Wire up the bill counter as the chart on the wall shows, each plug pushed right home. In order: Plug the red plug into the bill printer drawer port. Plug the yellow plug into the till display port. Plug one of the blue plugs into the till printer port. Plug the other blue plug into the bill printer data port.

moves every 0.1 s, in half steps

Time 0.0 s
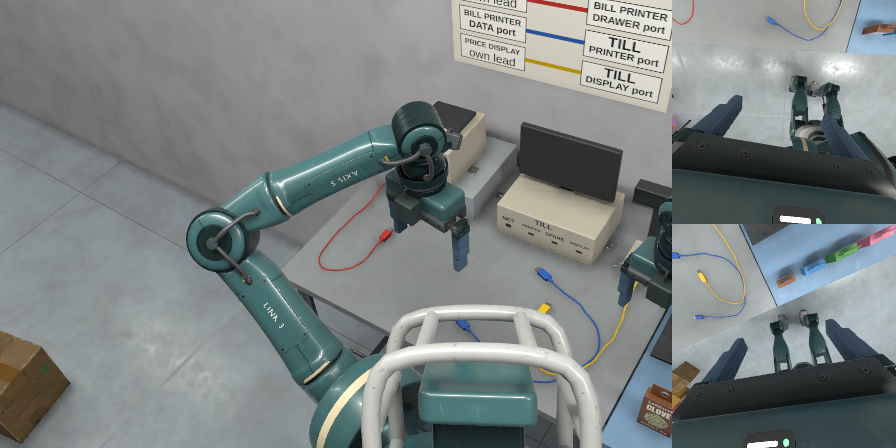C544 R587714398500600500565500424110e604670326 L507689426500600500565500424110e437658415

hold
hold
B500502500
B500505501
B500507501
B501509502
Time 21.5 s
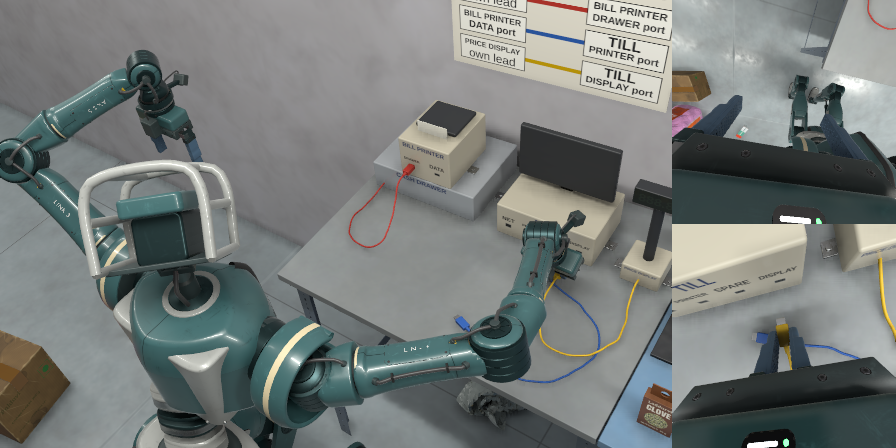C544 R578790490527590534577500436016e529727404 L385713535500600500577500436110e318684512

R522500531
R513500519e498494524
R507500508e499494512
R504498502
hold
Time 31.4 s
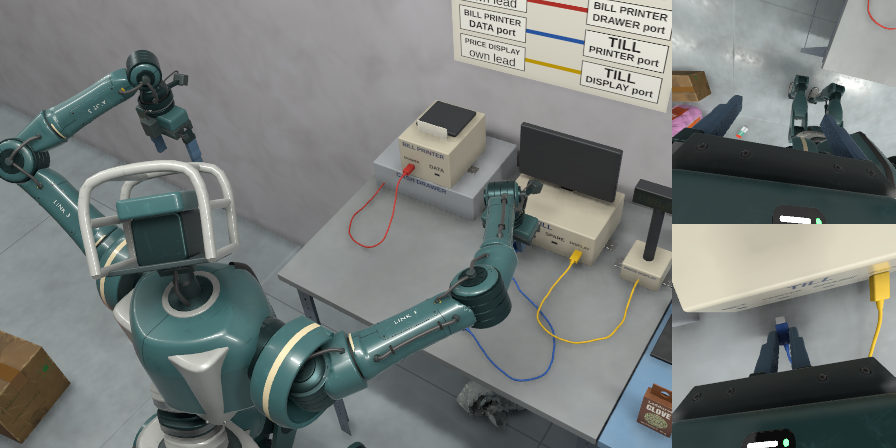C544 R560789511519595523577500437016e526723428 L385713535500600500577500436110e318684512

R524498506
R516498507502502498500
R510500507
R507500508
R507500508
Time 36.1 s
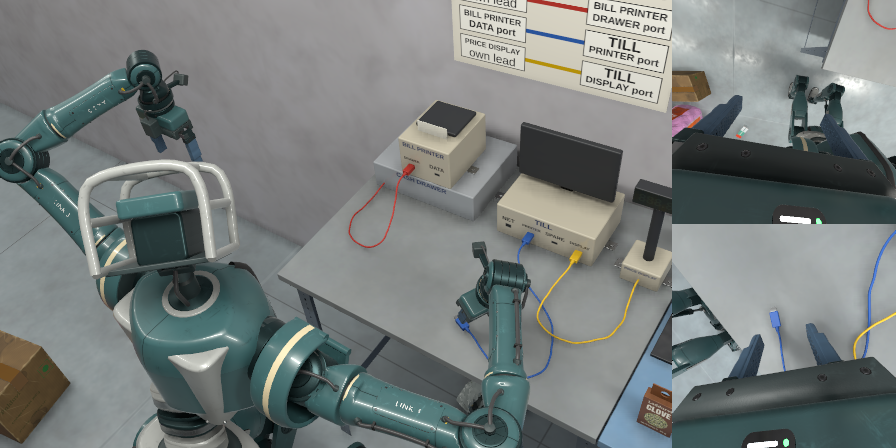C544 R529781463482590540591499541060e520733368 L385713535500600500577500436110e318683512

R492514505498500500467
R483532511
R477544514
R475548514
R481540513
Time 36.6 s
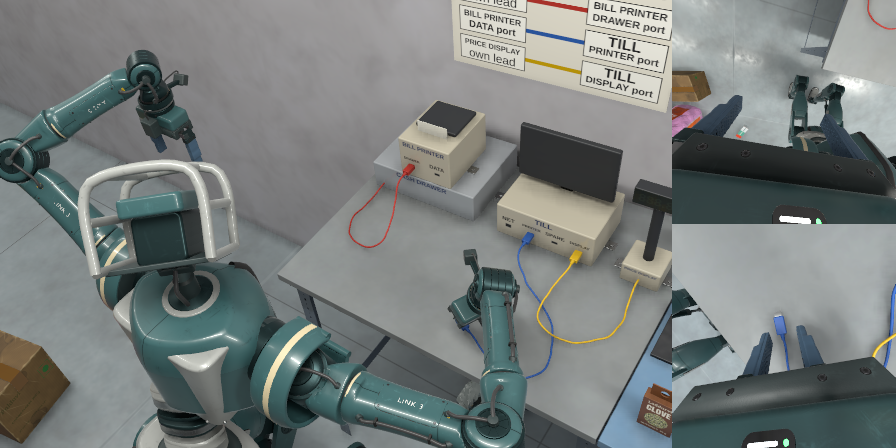C544 R524789465482590539591500541031e521733370 L385713535500600500577500436110e318683512

R487534513500500502500
R491530513
R495524510
R496514506
hold
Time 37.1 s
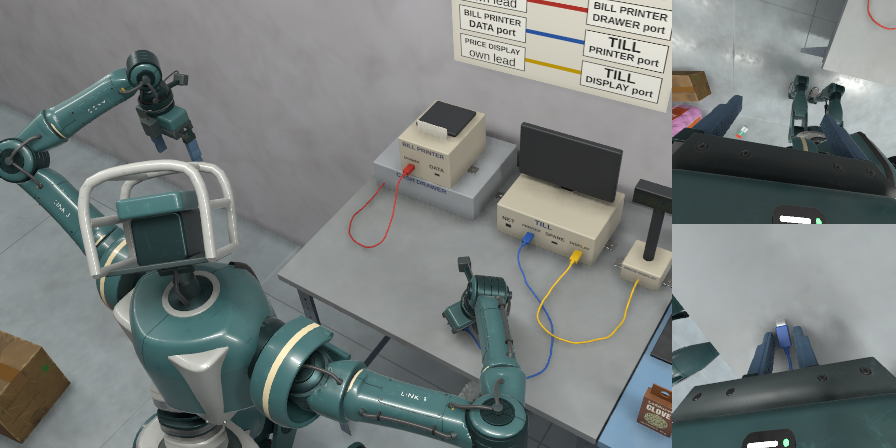C544 R522797468482590539591501541027e523733374 L385713535500600500577500436110e318683512

hold
R500500500500500500473
hold
hold
hold
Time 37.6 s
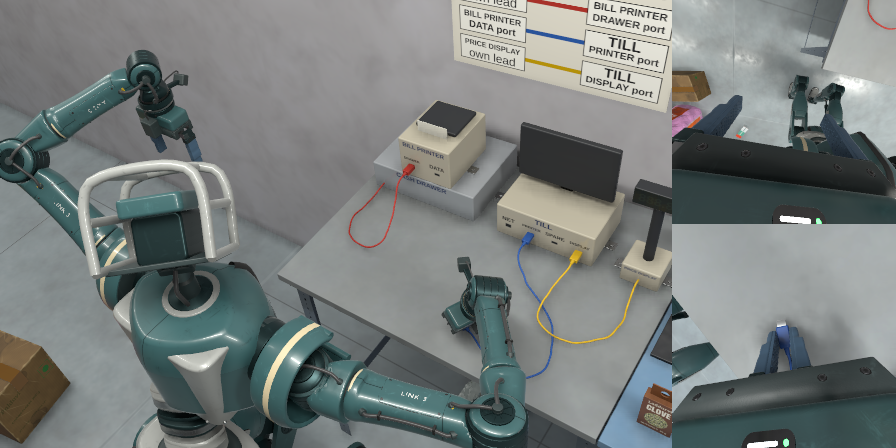C544 R521797468482590539591501541016e523733374 L385713535500600500577500436110e318683512

hold
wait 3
R500480500
R500458502
R499436508500504500500e498480502
R495424522500510500500
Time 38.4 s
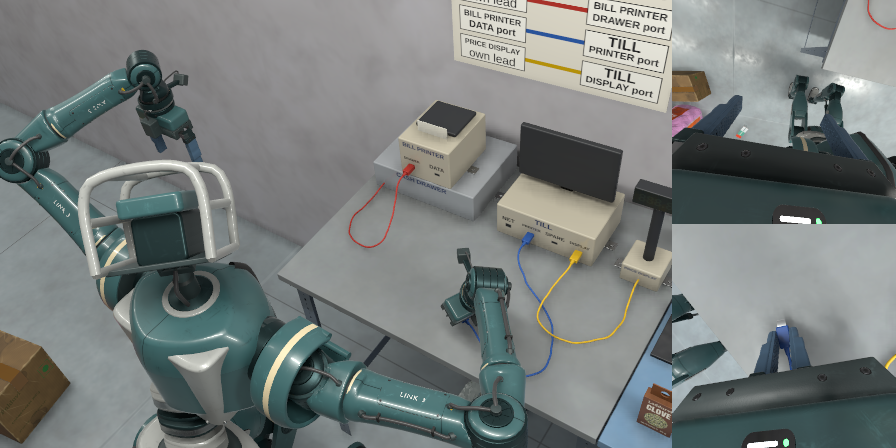C544 R521788469482590539592501540016e523731373 L385713535500600500577500436110e318684512

R490440557500522500500
R486466587500534500500
R482480599502540500500
R480484599502542500500
R482484601502542500500
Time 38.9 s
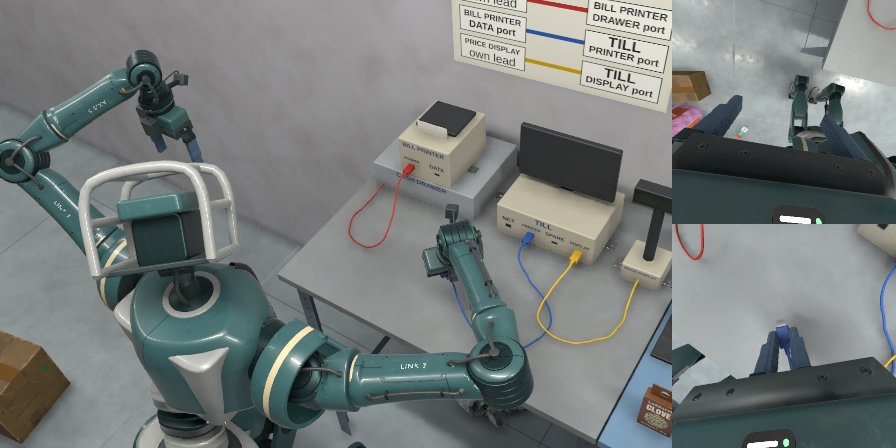C544 R518778491495590542600500510016e528721394 L385713535500600500577500436110e318684512

R482482601502540500500
R482482601502542500500e489458609
R482484599502542500500
R482484597502542500500
R482484597502542500500
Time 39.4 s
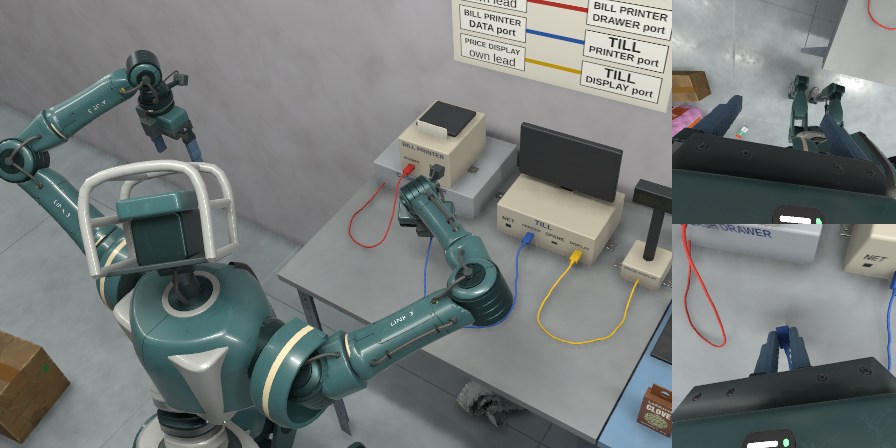C544 R513774519513590541596500471016e524712424 L385714535500600500577500436110e318683512

R482484599502542500500
R482486593500540500500e445486604 L500500500
R487488581500534500500e444490590
R494488567502526498500
R505494550502516500500
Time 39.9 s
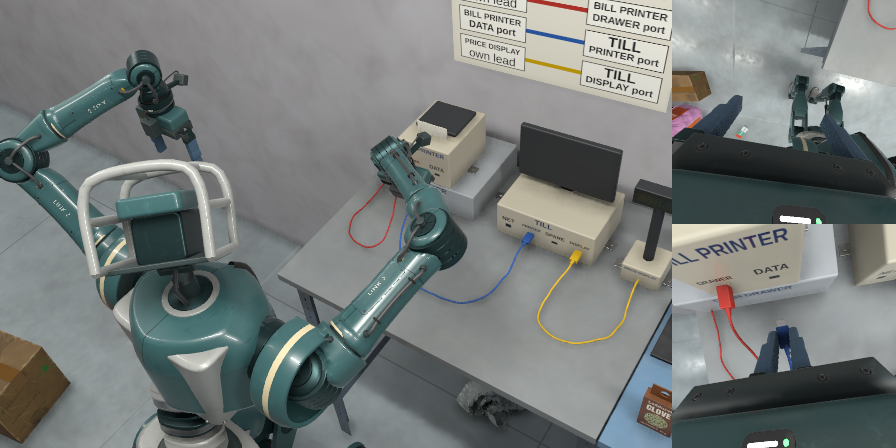C544 R510770543527590535580499440016e510709451 L385714535500600500577500436110e318683512

R515498539500508500500
R514500523500504500500
R507500512
R504500504
hold
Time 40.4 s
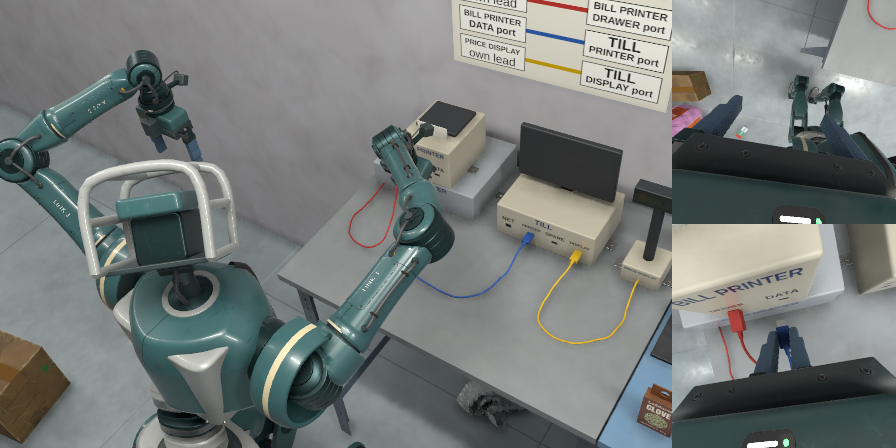C544 R512769549528590534578500437016e507712456 L385713535500600500577500436110e318683512

hold
hold
hold
R514500505500500498500
R527500510502502498500
R523500513
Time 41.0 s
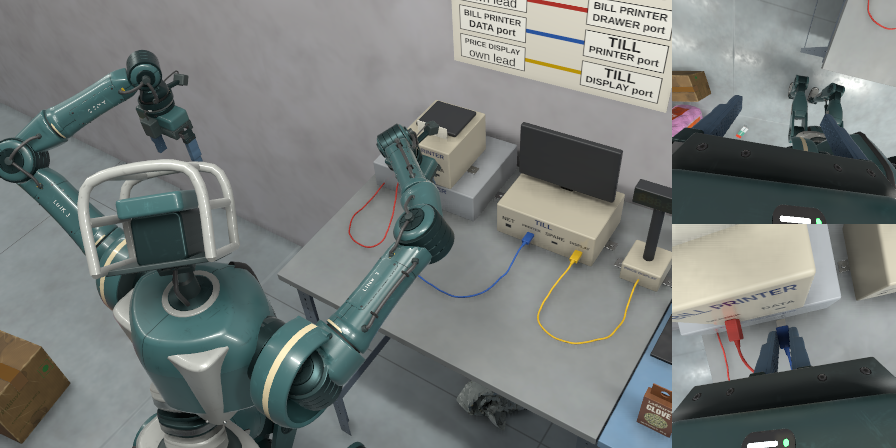C544 R516770550529589534577500436016e506713457 L385713535500600500577500436110e318683512

R515500509
R510500507
R508500507
R507500508
R507500508
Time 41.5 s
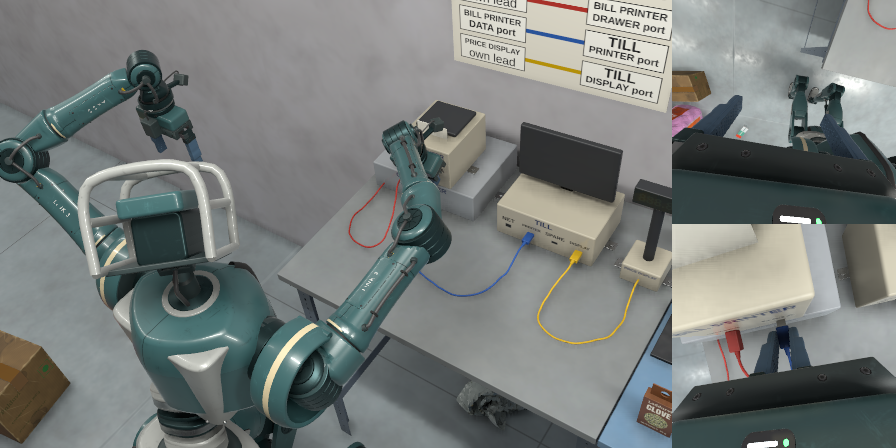C544 R518769553529589535577500436016e505715459 L385713535500600500577500436110e318683512

R509500511
R513502515
R515502517
R517502519
R515502515
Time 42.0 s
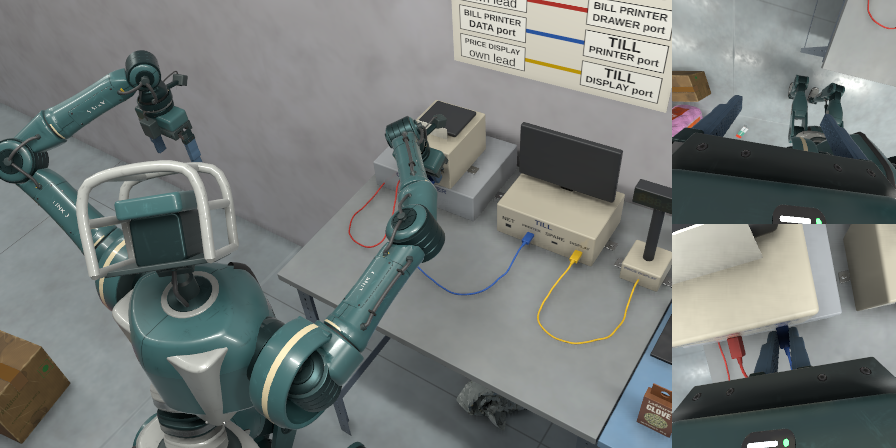C544 R520769554528590533577499437016e503717462 L385713535500600500577500436110e318683512

hold
hold
R506502506
R500502498
R500502496
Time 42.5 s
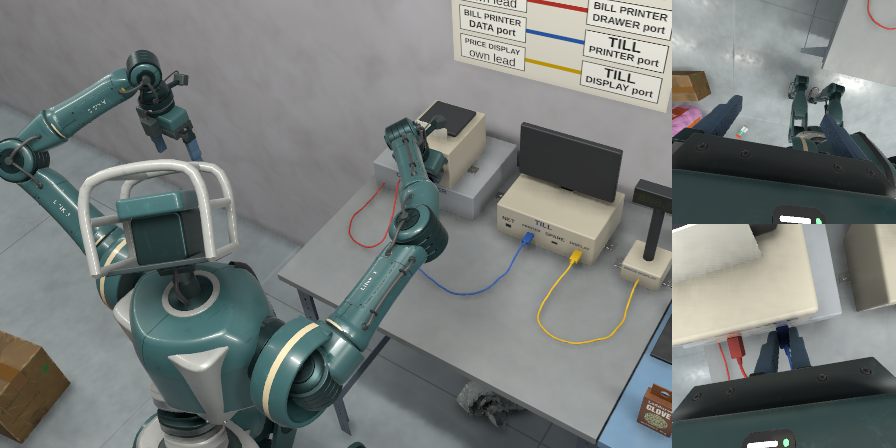C544 R520769554529589535577499437016e504716461 L385714535500600500577500436110e318683512

hold
hold
hold
R500502498498500500512
hold
hold
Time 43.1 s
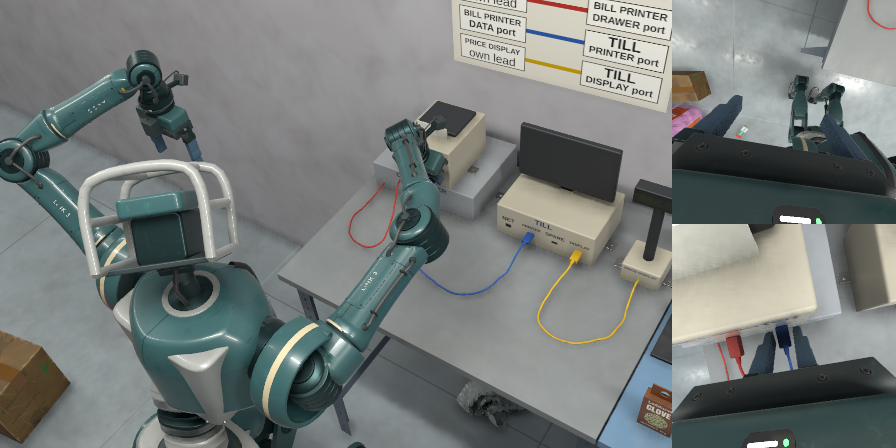C544 R520770554529589535577499437028e505716460 L385713535500600500577500436110e318683512

hold
R496492496500502500517
R489480489e501478488
R482466477e507466478
R474452466e512462469
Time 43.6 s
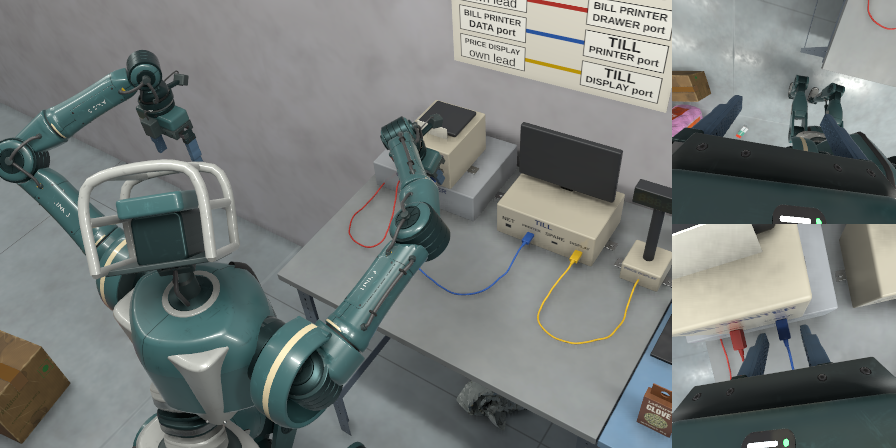C544 R517766551529589534577499436045e505712458 L385714535500600500577500436110e318683512

R465442458e512454461
R461440450e509452457
R459444449e509458457
R461450450500498500500e506460462
R467460460
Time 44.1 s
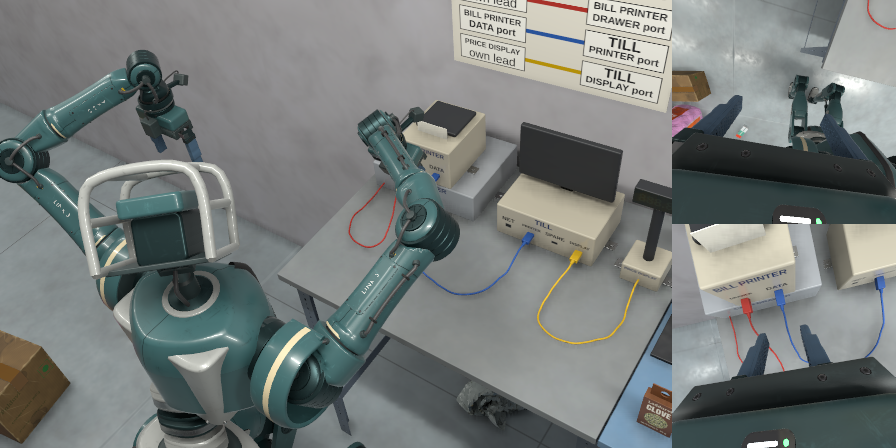C544 R507750539529589535577499436045e508700446 L385713535500600500577500436110e318683512

R476472469
R485482483
hold
hold
hold
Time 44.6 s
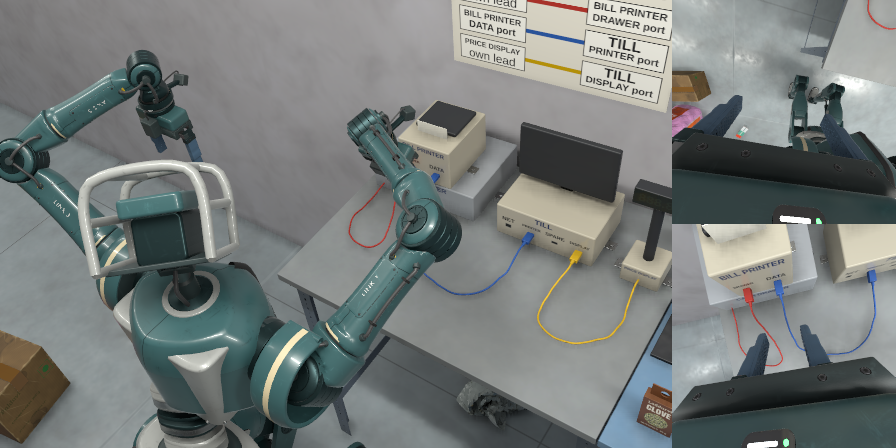C544 R503746534529589535577499437045e508697443 L385713535500600500577500436110e318683512

R500500500
hold
hold
hold
hold
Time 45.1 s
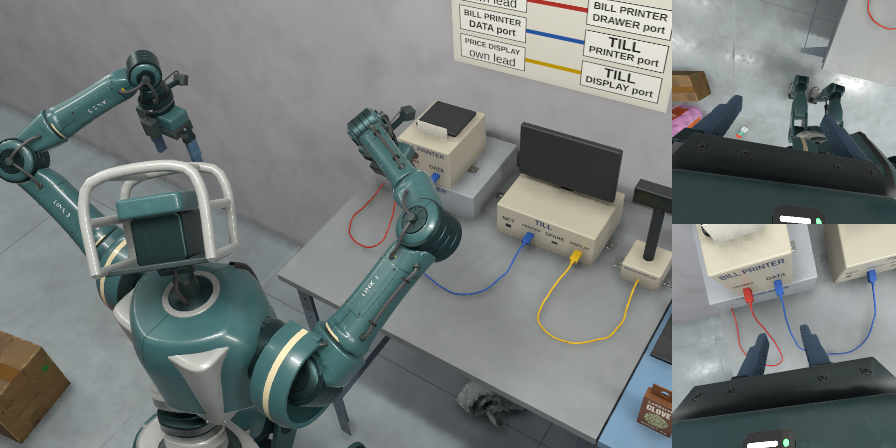C544 R503746534529589535577499437045e508697443 L385713535500600500577500436110e318683512

hold
hold
hold
hold
hold
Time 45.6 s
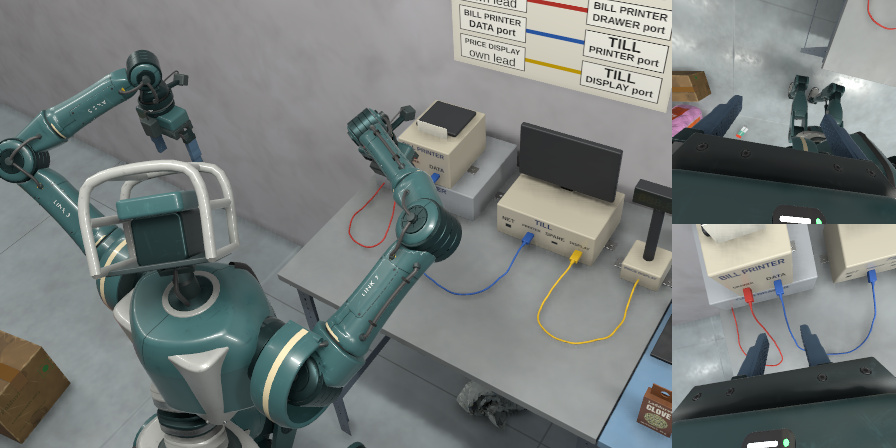C544 R503746534529589535577499437045e508697443 L385713535500600500577500436110e318683512

done
